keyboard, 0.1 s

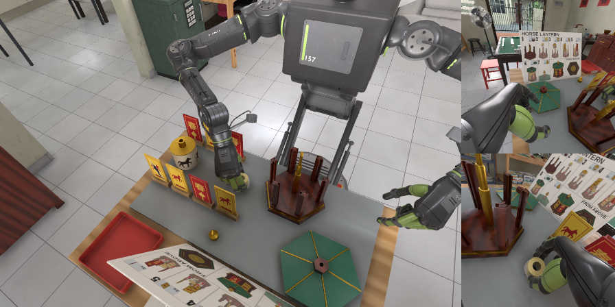R -20 693 472, 26 96 4, -1 4 -100, 37, tips 15 20 124, 24 71 125, 6 72 126, -10 40 66, -21 39 59. L 312 568 290, -56 76 33, 50 -1 87, 34, tips 15 -13 124, 15 -80 125, 6 -44 74, -10 -40 66, -21 -39 60. Base. Camera 732, -6 76 64, 100 8 0

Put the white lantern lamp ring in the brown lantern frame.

R> r3 x7 thumb 0 1 0 index 0 -2 0 middle 0 4 -1
